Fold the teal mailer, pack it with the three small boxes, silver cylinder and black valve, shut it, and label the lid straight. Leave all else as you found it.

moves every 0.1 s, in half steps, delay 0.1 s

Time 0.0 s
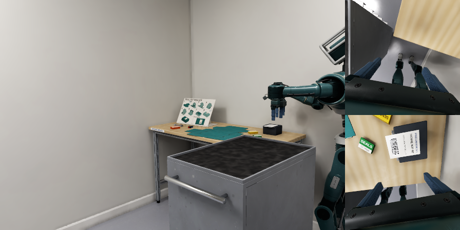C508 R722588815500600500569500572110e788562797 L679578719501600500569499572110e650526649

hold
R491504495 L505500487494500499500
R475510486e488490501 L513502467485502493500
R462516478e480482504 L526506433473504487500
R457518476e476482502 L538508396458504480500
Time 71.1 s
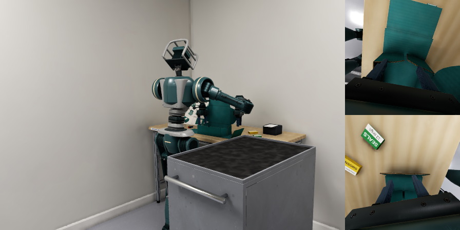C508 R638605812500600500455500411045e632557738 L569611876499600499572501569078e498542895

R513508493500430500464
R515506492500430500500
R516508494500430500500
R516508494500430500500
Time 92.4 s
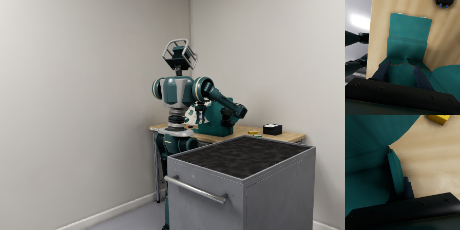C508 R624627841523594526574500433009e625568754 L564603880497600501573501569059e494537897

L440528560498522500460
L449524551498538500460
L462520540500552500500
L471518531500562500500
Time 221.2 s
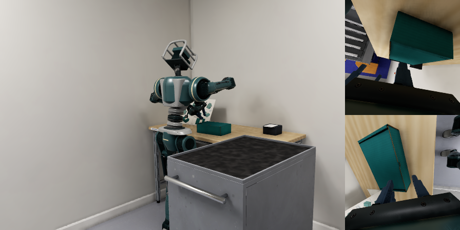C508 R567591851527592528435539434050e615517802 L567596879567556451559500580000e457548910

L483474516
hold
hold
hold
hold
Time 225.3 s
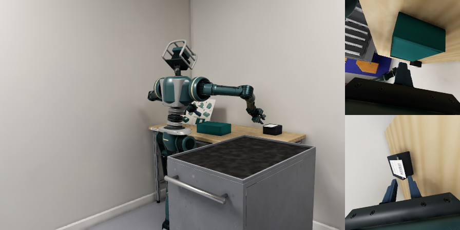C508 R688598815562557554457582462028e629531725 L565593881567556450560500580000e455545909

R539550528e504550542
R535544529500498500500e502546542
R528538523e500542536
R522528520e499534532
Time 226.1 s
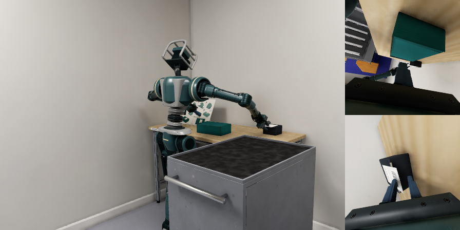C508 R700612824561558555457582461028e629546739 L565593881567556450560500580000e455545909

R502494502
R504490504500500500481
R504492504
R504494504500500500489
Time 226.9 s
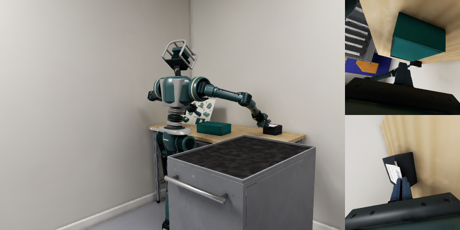C508 R701609825561557555458582462003e630544740 L565592881567556450560500580000e455545909

hold
hold
R506502503
R506494503
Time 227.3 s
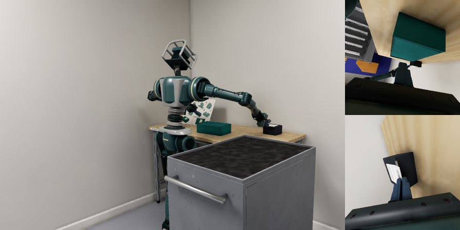C508 R701609825561557555458582462002e630544740 L565593881567556450560500580000e455545909

R504482504
R504472502
R500458500
R500438498
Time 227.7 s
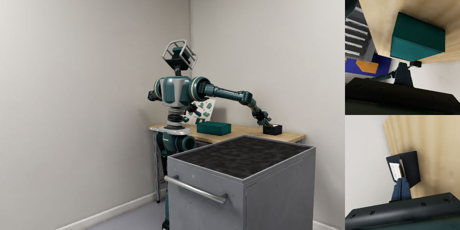C508 R702604826561557555458582461000e631540739 L565593881567556450560500580000e455545909

R498434498
R500432500
R500434502
R500438500e503462494
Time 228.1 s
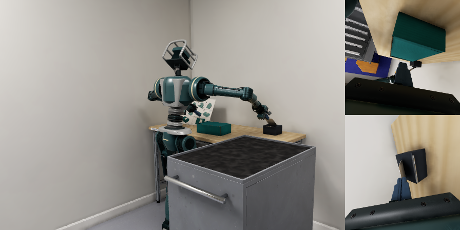C508 R701590826561557555458582462000e631532735 L565593881567556450560500580000e455545909

R500456500
R502472500
R500488500
hold
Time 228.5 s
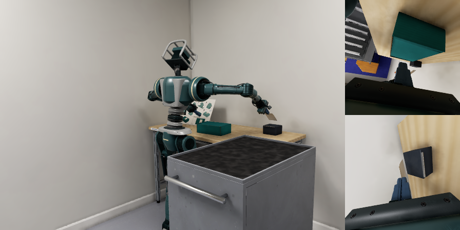C508 R701581826561557555458582462000e631527734 L565593881567556450560500580000e455545909

hold
hold
R484500506 L506500501
R463498514 L512500503502498502500
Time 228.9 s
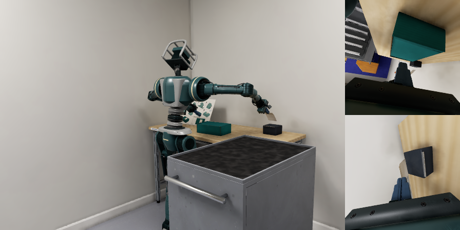C508 R701581826561557555458582462000e631527734 L565593881567556450560500580000e455545909

R432498523498498500500 L523502506502498504500
R406498529 L533502507502498504500
R389496535498498502500 L539502508502498504500
R383494538e501506508 L539502510504498504500
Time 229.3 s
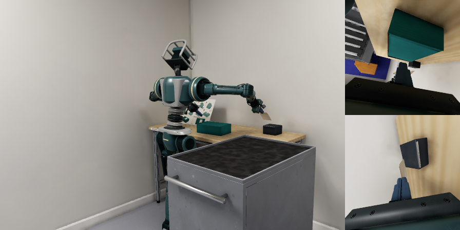C508 R688581830560558555458582460000e631529732 L570593882566558452559500581000e459547910

R379496540498498502500e504504520 L539502510505496506500
R379496540e507506529 L541502510505496506500
R379500540498496500500e508510541 L541506508503498506500
R379498540498496500500e509508549 L541506510502498504500
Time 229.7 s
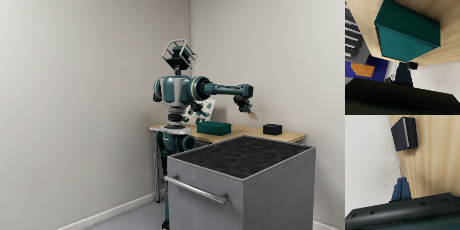C508 R660580840559559555457581459000e632531738 L579594884565562455557500582000e470550912

R379500538498496502500e508510561 L541506510504496504500e543500506
R379504538e505516572 L539508508505496506500
R379506538498498502500e500520584 L537506510
R379508540e495522595 L535506509502498504500
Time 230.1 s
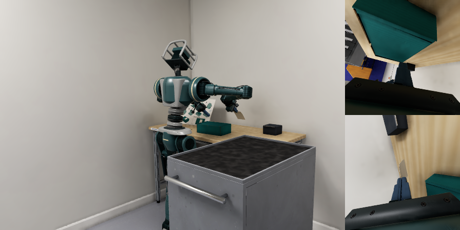C508 R634580848557560556458580457000e633534753 L588595886563565458556500583000e479550913

R379508540498496500500e488520602 L527504507502498504500
R381508538 L519502504
R387506537500498502500
R395504535500498502500e464514600
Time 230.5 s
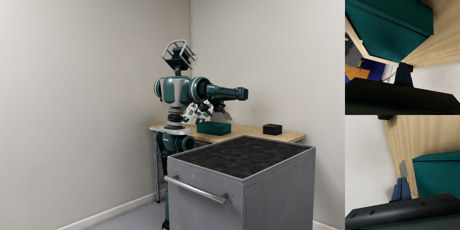C508 R612581856555561557458579456000e631537769 L593596887562567459555500584000e484551913

R420504526e468490584
R449502517e480472558
R477502506e489482529
Re497492508
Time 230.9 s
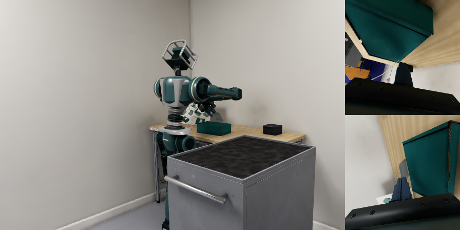C508 R593582862554561557458579456000e624536788 L593596887562567459555500584000e484551913

R500500500498498500500
hold
hold
R500512498
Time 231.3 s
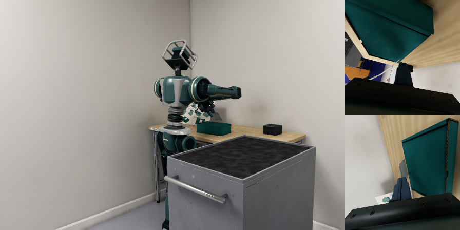C508 R593582862554562557458579455000e624536788 L593596887562567459555500584000e484550913

R500524498502502500500e498502504
R502528498e497494508
R500526500e499496506
R500526498e498506502
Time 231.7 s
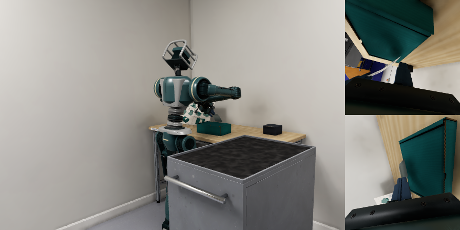C508 R593586862555561557458579456000e623536789 L593596887562567459555500584000e484551913

R498524498e498508502
R495522494e496506504
R491522491e497496508 L502502498
R489526489e495492513 L507506487
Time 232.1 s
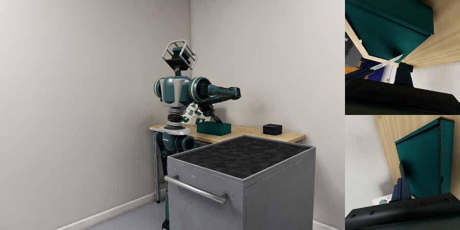C508 R593592861555561557458579456000e622536790 L593596887562567459555500584000e484551913

R489526489e493498513 L512512475
R491530489e496512504 L519516468
R491530489 L525518467
R491532489 L529522467
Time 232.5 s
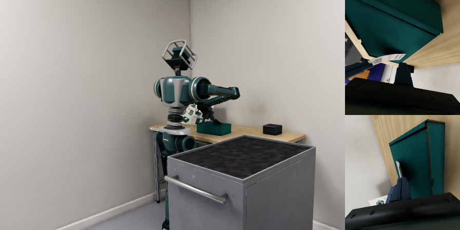C508 R590598858554561557458579456000e621538792 L596598882562567459555500583000e488553912

R491532491 L531524467
R493532495e493510509 L525520473
R496526496e493502511 L518514482
R496516496e497496508 L509508491502500500500
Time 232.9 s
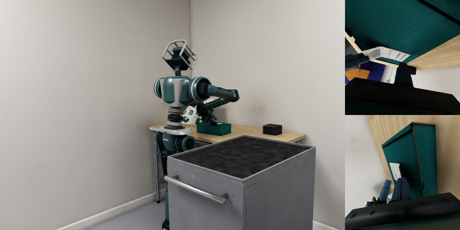C508 R589604857555561557458579456000e619541794 L602603875562567459555500583000e494555910

hold
hold
hold
L513510491
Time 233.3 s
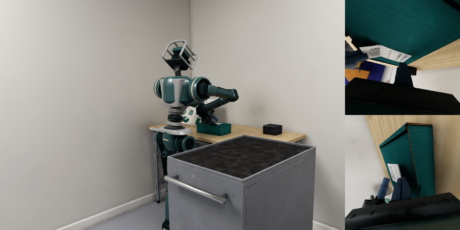C508 R589605857555561557458580456001e619541794 L602604874562567459555500583000e495556910

L526522481
L524530482
R500504500498500502513 L513528489
L504524496
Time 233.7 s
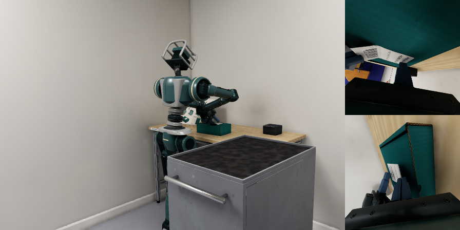C508 R588605857555561557458580456001e619541794 L606607872562567459555500583000e499558908

L498528500
L494530501
R498500498
R493500493 L490530497501500508500
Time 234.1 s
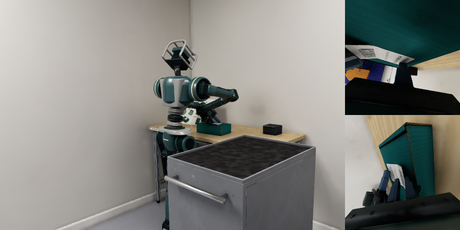C508 R588606857555561557458579456014e619541794 L608608871564565459555498583000e500559907

R489500487 L485530493
R482498478e495498509 L481530490
R475496472e493494513 L479530486
R471490469e488488521 L474528480
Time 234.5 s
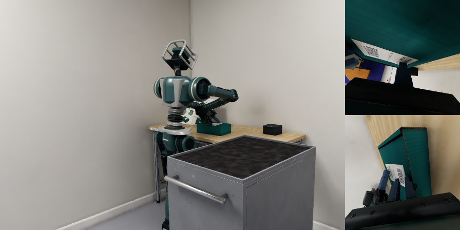C508 R585605853554561557457579456014e618541796 L606608869564565459555499583000e498559908

R471484467e485478528 L472528477
R475480474e485470530 L467528475
R484484481e484470526 L465526473
R493490491e491480515 L463526470
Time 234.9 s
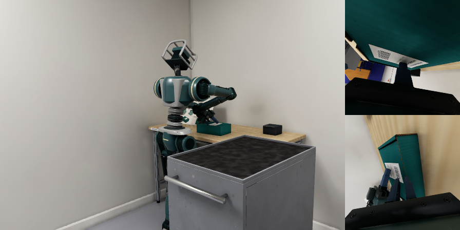C508 R579602847554561557457579456014e616537800 L602608864564565459555499583000e495559908

L463526468
L465524469
L469524475
L474524480
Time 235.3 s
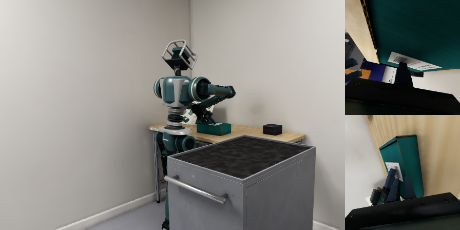C508 R578601845554561557457579456014e615534802 L595608858564565458555499583000e491560908

L479522486
R500502502 L485522493
hold
hold
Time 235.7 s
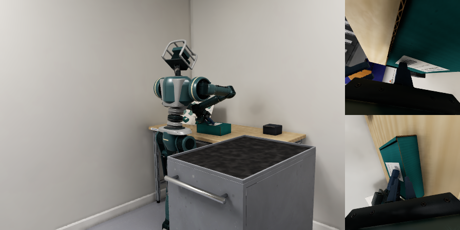C508 R578601845554562557457579456014e615535802 L592608854563565458555499583000e489560908

hold
hold
hold
R502502500
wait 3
R502494502500500500526e498488504 L496514502
R502486502e497474508 L496504502503498506540
R502476502e495456513 L493484507
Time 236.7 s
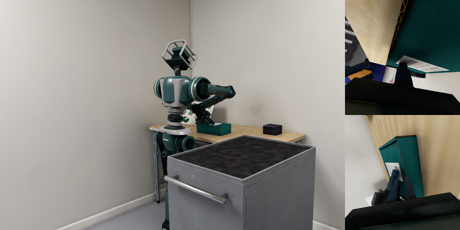C508 R578601845554562557457579456014e615534802 L591608854563566458555500583000e489560908

R502464500e495448511 L487458513
R500456500e498450504 L480434522e491480507
R498452500e502458498 L471426529e466454521
R500452500e500452498 L467428533e462442524
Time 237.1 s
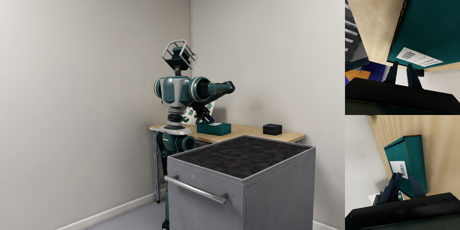C508 R578594845554562557457579456040e614524804 L589600857562567460555500584029e486557910

R502452502e492440501 L469432535
R500456500e498446496 L476450524
R500460500 L485466516500502500500
R500470500 L493486507
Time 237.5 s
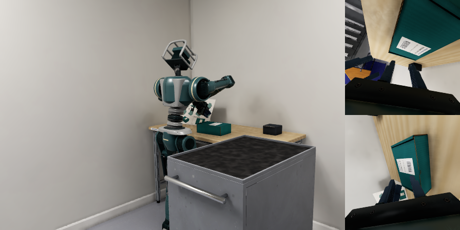C508 R578582845554562557457579456040e613512803 L583586864562567460555500584040e478546914

R500480502
L500500500
R502498500
hold
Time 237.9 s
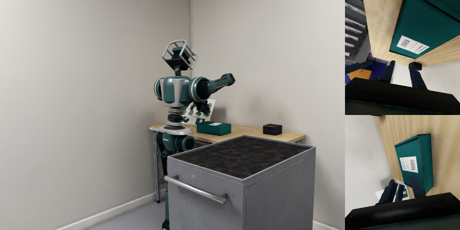C508 R578579846554562557457579456040e614510802 L582585865562567459555500583040e478546914

hold
hold
hold
hold
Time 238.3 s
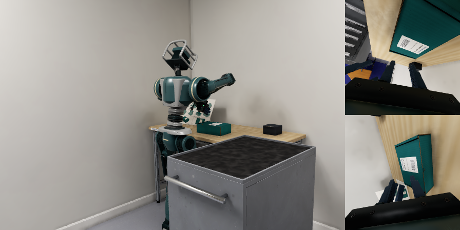C508 R578579846554562557457579456040e614510802 L582584865562567459555500583040e478546914

hold
hold
hold
hold
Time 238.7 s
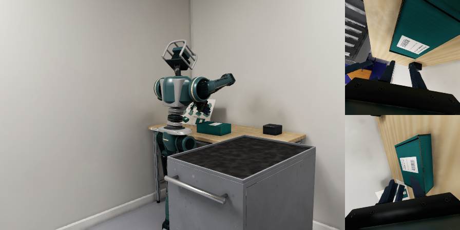C508 R578579846554562557457579456040e614510802 L582585865562567459555500583040e478546914

done
